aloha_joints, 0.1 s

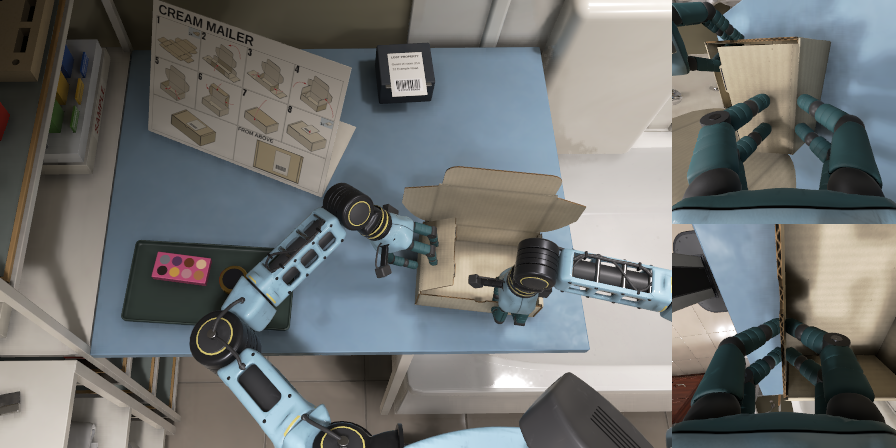R joints 83 32 -89 112 84 -90 84, 397 -63 906, -1 0 -100, 100 -8 -1, 0, tips 19 -6 130, 19 6 130, -19 7 130, -19 -6 130. L joints 63 50 -63 98 106 -73 -54, 481 101 952, -5 -65 -75, 5 75 -66, 28, tips 18 21 131, 19 -22 131, -19 -23 131, -19 21 131. Torso joints 675. Base. Camera -14 242 2159, 41 2 -91, 5 -100 0
[1.096, 0.869, -1.092, 1.709, 1.854, -1.268, -0.942, 0.25, 0.018, 0.021, 0.131, 0.019, -0.022, 0.131, -0.019, -0.023, 0.131, -0.019, 0.021, 0.131, 1.440, 0.564, -1.549, 1.951, 1.463, -1.567, 1.466, 0.00, 0.019, -0.006, 0.130, 0.019, 0.006, 0.130, -0.019, 0.007, 0.130, -0.019, -0.006, 0.130, 0.675, 0.000, 0.000, 0.000]

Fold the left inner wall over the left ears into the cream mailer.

[1.158, 0.822, -1.148, 1.719, 1.744, -1.322, -0.845, 0.24, 0.018, 0.021, 0.131, 0.019, -0.021, 0.131, -0.019, -0.022, 0.131, -0.019, 0.022, 0.131, 1.436, 0.565, -1.551, 1.947, 1.463, -1.563, 1.458, 0.00, 0.019, 0.013, 0.119, 0.019, -0.025, 0.109, -0.019, -0.021, 0.111, -0.019, 0.025, 0.108, 0.674, 0.000, 0.000, 0.000]
